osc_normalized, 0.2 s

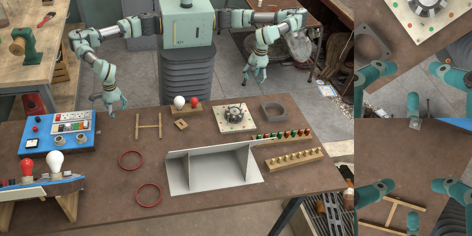R 444 -419 922, 0 -1 -100, -97 23 0, 56, tips 0 -36 147, 31 18 146, -31 18 146. L 393 291 1006, -1 1 -100, -10 -100 -1, 50, tips 0 33 147, 29 -16 147, -28 -16 146. Base. Camera 1438 -266 1903, -67 11 -73, 15 99 1

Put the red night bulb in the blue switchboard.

[-0.047, 0.342, 0.030, 0.003, 0.004, 0.338, 0.20, 0.000, 0.000, 0.000, 0.000, 0.000, 0.000, 0.000, 0.000, 0.000, 0.000, 0.000, 0.000, 0.000, 0.000, 0.000, 0.31, 0.000, 0.000, 0.000, 0.000, 0.000, 0.000, 0.000, 0.000, 0.000, 0.000, 0.000, 0.000]
